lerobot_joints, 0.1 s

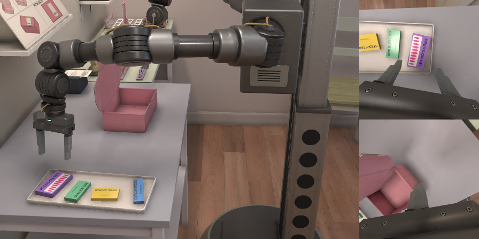R joints 107 38 -108 120 -65 -4 21, 510 -205 150, 24 17 -96, -46 -85 -26, 0. L joints 99 27 -121 49 -75 14 9, 666 430 102, 5 17 -99, 97 -24 1, 78. Torso joints 681. Base. Camera 149 1578 798, 11 -89 -44, -99 -12 -2
{"right_j1.pos": 107.3, "right_j2.pos": 38.1, "right_j3.pos": -108.0, "right_j4.pos": 120.3, "right_j5.pos": -65.5, "right_j6.pos": -3.9, "right_j7.pos": 20.8, "right_grip.pos": 0, "left_j1.pos": 98.8, "left_j2.pos": 26.6, "left_j3.pos": -120.9, "left_j4.pos": 48.7, "left_j5.pos": -75.4, "left_j6.pos": 13.6, "left_j7.pos": 9.1, "left_grip.pos": 71, "t1.pos": 681.1, "forward.pos": 0.0, "left.pos": 0.0, "turn_left.pos": 0.0}

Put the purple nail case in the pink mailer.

{"right_j1.pos": 107.3, "right_j2.pos": 38.0, "right_j3.pos": -108.0, "right_j4.pos": 120.2, "right_j5.pos": -65.5, "right_j6.pos": -3.9, "right_j7.pos": 20.8, "right_grip.pos": 0, "left_j1.pos": 94.3, "left_j2.pos": 26.8, "left_j3.pos": -120.9, "left_j4.pos": 46.9, "left_j5.pos": -71.9, "left_j6.pos": 12.4, "left_j7.pos": 9.1, "left_grip.pos": 69, "t1.pos": 681.0, "forward.pos": 0.0, "left.pos": 0.0, "turn_left.pos": 0.0}
